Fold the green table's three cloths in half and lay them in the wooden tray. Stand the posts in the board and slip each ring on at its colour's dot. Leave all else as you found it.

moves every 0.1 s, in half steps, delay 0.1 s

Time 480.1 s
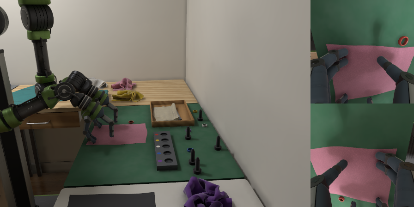C519 R440622498525597501403525496059t500460646i512536647m488537647e332593466 L439622536525597501597475505061t500540645i512462646m488462647e350598593

R482502499i500508500 L482502501
R482502499i500508500m500505500 L482502501
R482504499m500506500 L482502499m500496500
R484504500i500507500 L482502499i500494501
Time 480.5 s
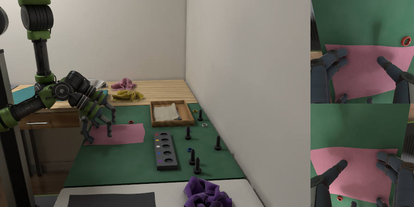C519 R438622498525597501403525496061t500460646i512538646m488538647e330592464 L437622536525597501597475505062t500540645i512461646m488461647e349598594

R484504500 L482502499m500496500
R482504499m500506500 L482502499
R482504499 L482502499
R482504499i500507501 L482502501
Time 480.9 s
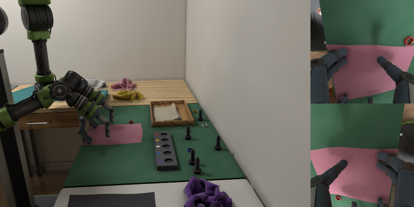C519 R436622498525597501403525496061t500460646i512538646m488538646e329591463 L435622536525597501597475505062t500540645i512462647m488460646e349598595

R484502498 L482502501
R484504498m500506501 L482502501
R486504500 L484502500i500493500
R488504500 L488502500
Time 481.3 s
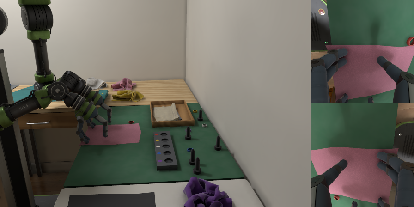C519 R434622498525597501403525496062t500460646i512539646m488539647e327590462 L432622536525597501597475505062t500540645i512461647m488460646e348597597

R490504500 L490502500m500499500
hold
Lm500499501
Rm500505500
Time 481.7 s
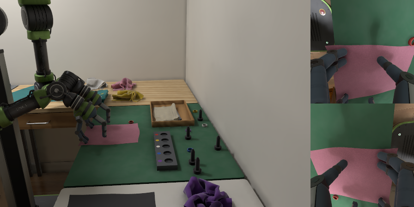C519 R433621498525597501403525496062t500460646i512539647m488539647e326590461 L431622536525597501597475505063t500540645i512461646m488460646e347597597

Lm500499501
Lm500499500
Li500496501m500499500
hold
R494504499
R492504499 Li500497501m500499500
R490504500 L496504501m500501500
R490504500 L494502501
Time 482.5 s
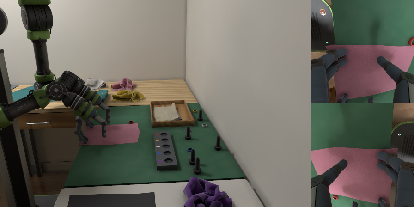C519 R433622498525597501403525496062t500460646i512539647m488540647e326590461 L431621536524597501597476505063t500540645i512460647m488460647e347597597

R490502500 L494500501
R490496500 L496496501
R492490499 L496488501i500496500
R492482499500500498500m500502500 L494482499502500498500
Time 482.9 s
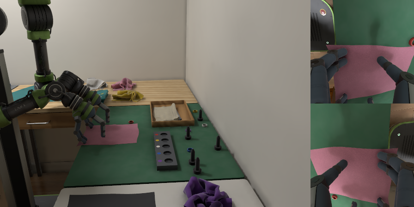C519 R432621498525597501403525496063t500460646i512540647m488541647e325589460 L430621536524597501597476505062t500540645i512460647m488461647e347597598

R492476499501498494500i500501500m500498500 L492476499501500494500i500500499
R490474500500500490500i500496500m500496500 L490472500500500490500i500503499
R488472500500500486500i500495500 L486472500500500486500
R486474502500500486500 L484474500500500486500
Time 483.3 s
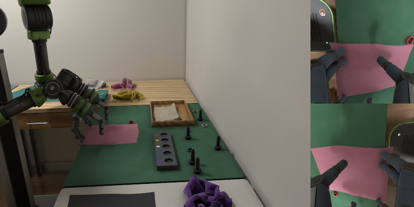C519 R431618497528596501404528496065t500460646i512543647m488541647e323588458 L429617535528596501596472505063t500540645i512459646m488461647e347597599

R488478500500500488500 L486478500500500488500
R492484501501500492500 L490484500
hold
R498496500
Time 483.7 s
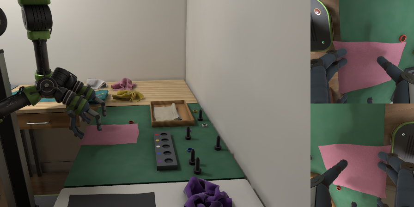C519 R429614497534594501406534496063t500460646i512540647m488540647e321586454 L427614535534594501594466505062t500540645i512460646m488461647e347597601

hold
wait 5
L500502502
hold
hold
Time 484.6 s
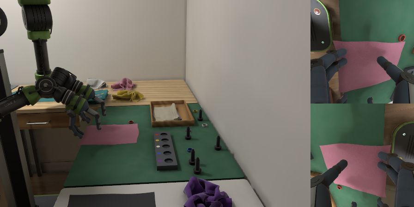C519 R429614497534594502406534496063t500460646i512540647m488540647e320586454 L427614535534594501594466505062t500540645i512460646m488461647e347597601

hold
R496500501500500498500t500504500i500496500m500496500 L496500501501500496500t500496500i500504500m500504499
R492500501499500494500t500511500i500488500m500488500 L492498499501500494500t500489500i500512500m500511499
R484498500500500490500t500501500i500499500m500499500 L484498498500500490500t500496500i500503500m500503500
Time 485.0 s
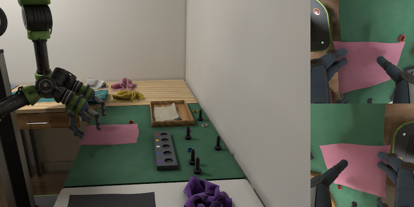C519 R429614497535594502406535496059t500462646i512538647m488538647e320586454 L427614536535594502594465504059t500538645i512462646m488463646e346597601

R476498500502500486500t500505499i500496499m500496499 L478498499500500486500t500498500i500502500m500502500
R469496499501500480500t500504500i500496499m500496500 L471496498501500480500t500496500i500505500m500504500
R465498499501500478500t500504499i500496499m500496499 L465496499500500476500i500505500
R464498499500500476500t500508499i500493499m500493499 L464498499502500475500
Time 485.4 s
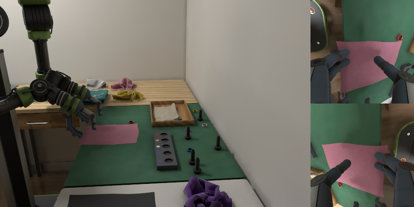C519 R424614497544590502410544497045t500469645i512531646m488531646e317580442 L423613535544590502590456504044t500531645i512470646m488470646e346595607

R464500499500500474500t500502500i500497500m500497500 L464498499500500476500t500497500i500502500
R465502499500498474500t500503500m500498500 L465502499500500476500t500492498i500506499m500506499
R467506499502498473500t500507498i500494499m500494499 L467506499500500476500t500498500i500502500m500501500
R469514499500500476500t500499500i500499500m500500501 L469514499502500475500t500502500
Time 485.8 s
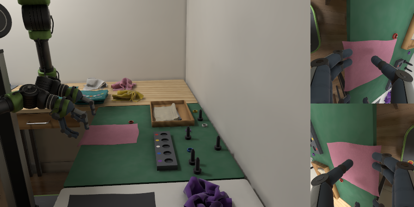C519 R419614497556583502417556496036t500474645i512527646m488527646e325573424 L417613535557582502582443504034t500525644i512474646m488474646e348594614

R472518500502500473500t500497501m500501501 L472520500502500475500t500504501
R476522502500500476500 L476526500503500477500
R480522501503500477500i500502501 L478526499501500478500i500499500
R484524502501500482500 L482526501499500482500
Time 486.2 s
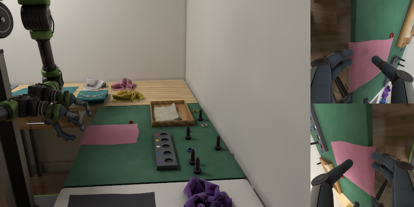C519 R415617497566575503425566496039t500471645i512527646m488527647e342570413 L414616535566575504575434504039t500529645i512473646m488472646e351593617

R488526502500500486500 L486526500500500486500
R492526501 L492528501
R496526501499502496500 L496528501
R498528500 L498528500
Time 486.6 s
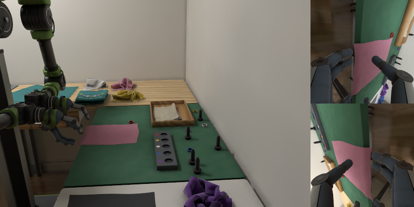C519 R414621497572570503430572497040t500471645i512528647m488527647e359571411 L412621535572570503570428503039t500529645i512472646m488472646e353593618

R498528500 L498528500
R498526500500500500500 L498526500
R498522500 L498522502
R498516502 L498516502
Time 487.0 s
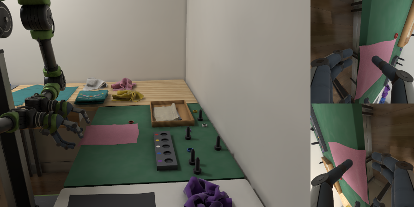C519 R413626497572569503431572497040t500471645i512528647m488527647e360573413 L412626535572570504569428503039t500529645i512472646m488472646e354593618

R498512502 L500512502
hold
hold
R500500500 L498500500
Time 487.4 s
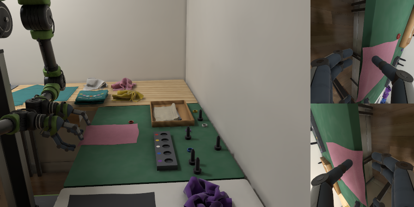C519 R413627497572570503431572497040t500471645i512528647m488527647e360573413 L412627535572570504570428503039t500529645i512472646m488472646e353593618

hold
hold
hold
R502500502 L504500501
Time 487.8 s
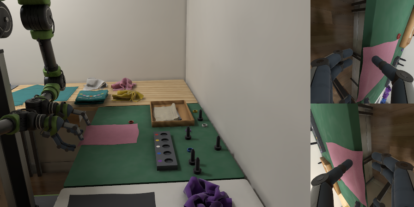C519 R413627497572570503430572497040t500471645i512528647m488527647e360573413 L412627535572570504570428503039t500529645i512472646m488472646e354593618

R506500501 L508500501
R512500502 L514500502
R518498501 L516500502
R521498503 L520498501
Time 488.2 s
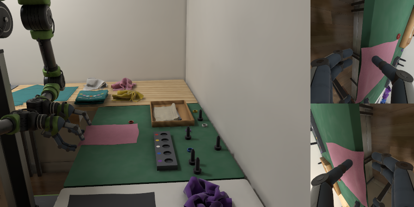C519 R415627497572570503430572497040t500471645i512528647m488527647e356573414 L413627535572570504570428503039t500529645i512472646m488472646e353593618

R522498501 L521498503
R523500503 L522498501
R520498501 L523498503
R516496502 L518496501
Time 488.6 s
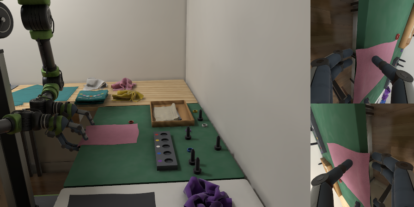C519 R419627497572570503430572497040t500471645i512528647m488527647e344574416 L417627535572570504570428503039t500529645i512472646m488472646e351593617

R512492500 L512492502
R508486501 L506488501
R504484501 L502484502
R500482502 L500482502
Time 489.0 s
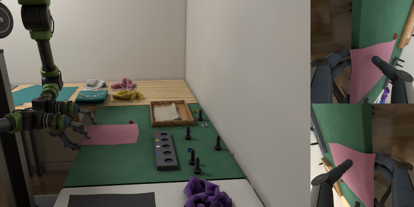C519 R421625497572570503430572497040t500471645i512528647m488527647e336574419 L419625535572570504570428504039t500529645i512472646m488472646e350593617

R500482500 L500482500
R500482500 L500482500
R500482500 L500482500
R498484500 L500484500
